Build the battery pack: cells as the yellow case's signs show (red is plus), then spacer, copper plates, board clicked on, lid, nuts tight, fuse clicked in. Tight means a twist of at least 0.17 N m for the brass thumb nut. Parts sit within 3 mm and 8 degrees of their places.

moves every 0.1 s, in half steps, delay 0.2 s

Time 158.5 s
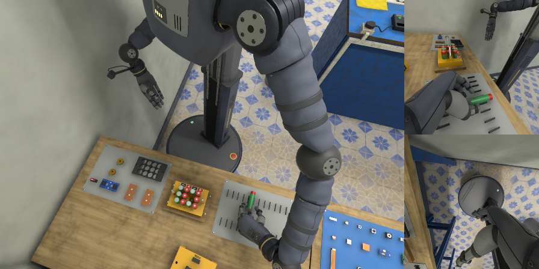C564 R449694380561537430479593531096t515488623i521606624m504606625r487607622l472604602e473629467 L541703274522573565595500468014t515474624i515432626m507457574r490460566l478461559e565621290

L500524500t500495500
L500512500t500496500i500506500
L500506500t500496500i501506500
Lt500499499i500503499
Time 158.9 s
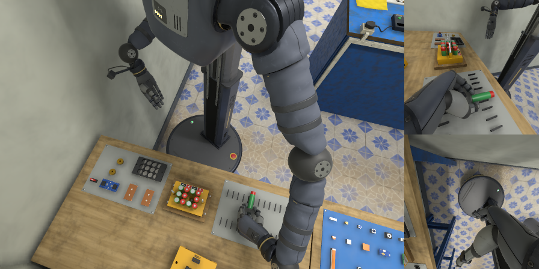C564 R449694380561537430479593531096t515488623i521606624m504606625r487607622l472604602e473629467 L541707273522573565595500468007t515469624i515437626m507457574r490460566l478461559e560623290

Lt500492498i501509497m500500499r500499499l501500499
L502500500t500484495i502516494m500500497r500500497l501500497
L502484500t501480493i503519492
L502466500t501484495i503516494m500500497r500500497l501500497
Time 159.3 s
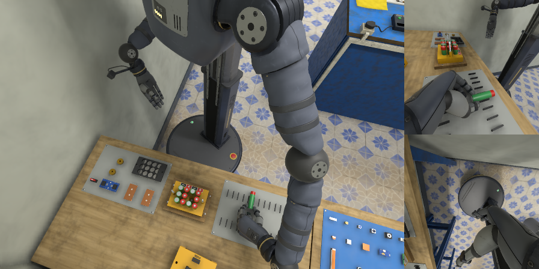C564 R449694380561537430479593531096t515488623i521606624m504606625r487607622l472604602e473629467 L540707274522573565595500468005t516468624i516440626m507457573r490460565l479461559e560623290

L500456500t501490497i502510497m500500497r500500497
L498450502498498500500t500492498i501508498m500500497r500500497l501499498
L491440504490496500500t500490497i501510497m500500497r500500497l500500498
L480430504478492500500t501488496i502513495m500500497l500500498
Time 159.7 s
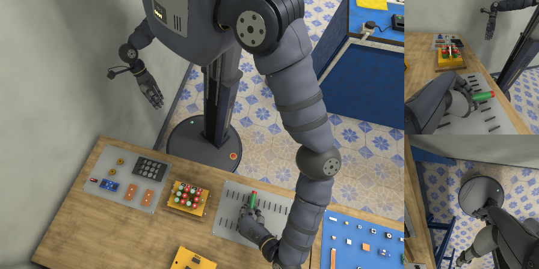C564 R449694380561537430479593531096t515488623i521606624m504606625r487607622l472604602e473629467 L541700273522573564595500468005t515467624i516439626m507456569r490460561l479461555e569619291

L469432508466490502500t502486495i503515494m500500497r500499497l500500498e592400515
L460440512456488502500t502484495i503516494m500500497l500499498e580378503
L456454515456488502500t503482494i503518494m500500497e556382493
L458468512464488503500t503481493i503518493m500499498r500499499l500499499e530404488
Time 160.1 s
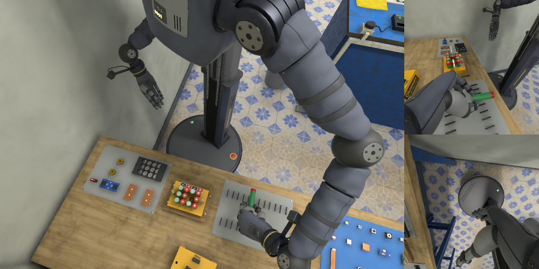C564 R449694380562537430479593531096t515488623i521606624m504606625r487607622l472604602e472629467 L536687274519585550596494474004t515467624i516440625m507456566r490460558l479460553e588599294

L463476509468490504500l500499499
L465478507470492504500t502483494m500499499r500499499e508430486
L463482511470492502500t502483494r500499499e511464504
L460484512468490502500t502489497i500512496l500499500e518490521
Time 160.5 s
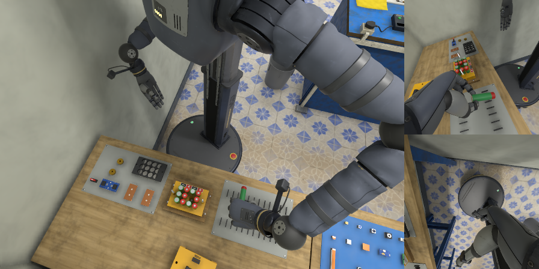C564 R449694380562537430479593531096t515488623i521606624m504606625r487607622l472604602e473629467 L527681276514595526598490483004t515467624i518440625m507455563r490459557l478459551e592580290

L460484514464490503500t502493498i499508497r499499499e516494521
L460484512464490501500t502492498r499499499e514504522
L460486512468492502500e516528532
L459488508468492502500i501508498r500499500e521566555
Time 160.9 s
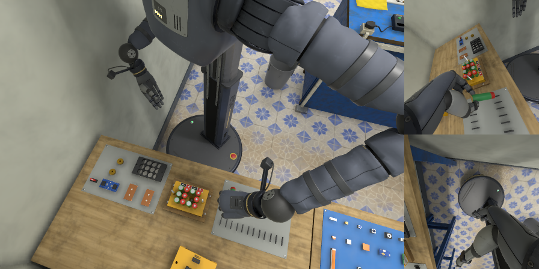C564 R449694380561537430479593531096t515488623i521606624m504606625r487607622l472604602e473628467 L518677278512599500599488493006t516468624i516440625m507455563r490457556l478458551e595578294

L459490510468490502500e518592574
L451490511462490501500e507616590
L442492515453488501500
L432494515447486502500
